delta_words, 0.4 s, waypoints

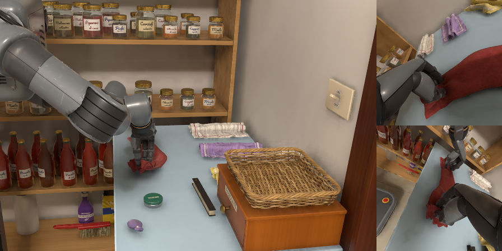R -135 578 1160, -1 98 -18, 10 18 98, 1, tips 18 41 122, 25 58 125, 6 59 125, -13 52 121. L -144 611 1413, 2 100 0, -90 2 -44, 14, tips 17 -31 123, 25 -61 124, 6 -63 124, -13 -57 121. Base. Camera 630, 1 36 93, 100 -4 0

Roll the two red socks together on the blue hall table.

R up 15 away 9 tipnear 8 tipleft 1 close 1t503526488i498481492m500489495r500500500 L down 1 open 1t500501500i500500499m500500500r500500500 B500500500
